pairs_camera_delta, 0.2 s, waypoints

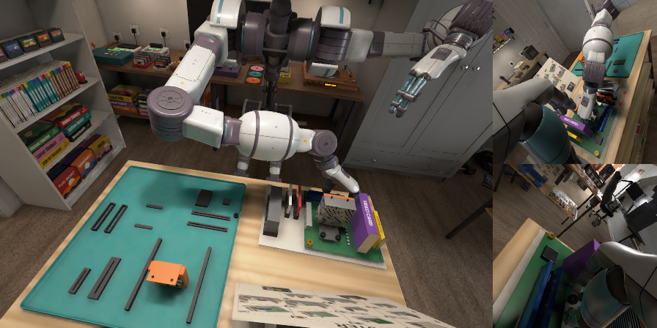R 308 150 807, -14 87 47, 93 28 -24, 15, tips 22 34 154, 23 84 154, 8 55 93. L 495 -189 715, -7 74 67, 75 -41 53, 119, tips 21 12 152, 34 -127 155, 9 -129 155. Base. Camera 694, 7 -74 -67

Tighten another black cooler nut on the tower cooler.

R: position x=+0 y=+1 z=-1 rotation rx=+1.2 ry=-5.7 rz=-6.0 grip=-1 thumb thumb_x=-1 thumb_y=+1 thumb_z=+0 index index_x=+0 index_y=+0 index_z=+0 middle middle_x=+0 middle_y=+0 middle_z=+0 | L: position x=+0 y=+1 z=+0 rotation rx=+0.0 ry=+0.0 rz=+0.1 thumb thumb_x=+1 thumb_y=+0 thumb_z=+0 index index_x=+0 index_y=-2 index_z=+0 middle middle_x=+0 middle_y=-1 middle_z=+0 | base forward=+0 left=+0 turn_left=+0.0
